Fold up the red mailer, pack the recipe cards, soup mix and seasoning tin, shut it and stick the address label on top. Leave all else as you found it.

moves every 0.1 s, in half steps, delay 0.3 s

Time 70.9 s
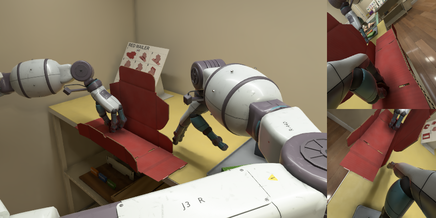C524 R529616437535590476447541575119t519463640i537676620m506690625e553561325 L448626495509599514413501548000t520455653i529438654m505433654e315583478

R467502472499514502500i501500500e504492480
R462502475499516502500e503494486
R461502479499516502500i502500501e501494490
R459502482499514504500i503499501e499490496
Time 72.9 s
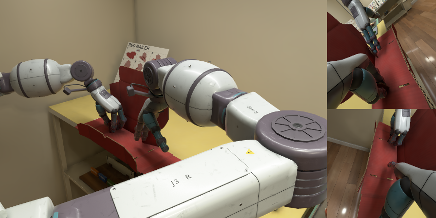C524 R493615439517591463461541583119t519463640i538678619m508692624e548559339 L448626495509599514413501548000t520455653i530438654m505433654e315583478

R492442491m496502496
R488434473499498502500m498499500e502464480
R487444451499498504500m501497504e508468465
R489466427496498505500m503497505e518484445
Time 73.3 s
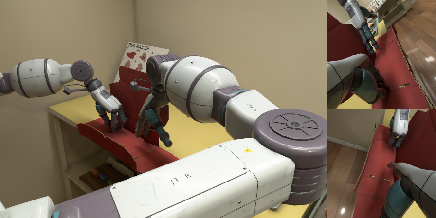C524 R493607438518591464460540582119t519463640i538678619m503693621e548556339 L448626495509599514413501548000t520455653i530438654m505433654e315583478

R489486406495498509500m503499503e524498428
R487500394492498510500
R487500394492496510500m501500500
R486504396492496510500
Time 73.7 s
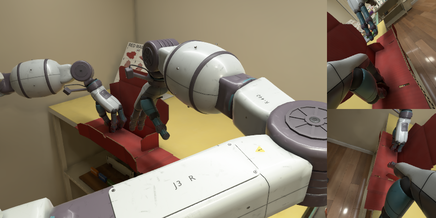C524 R490600424515592463457540581119t519463640i538678619m505690626e551553327 L448626495509599514413501548000t520455653i530438654m505433654e315584478

R488512403492498510500e517518417
R493538432e511524441
R497562465496500505500e506530468
R503570492e504530487
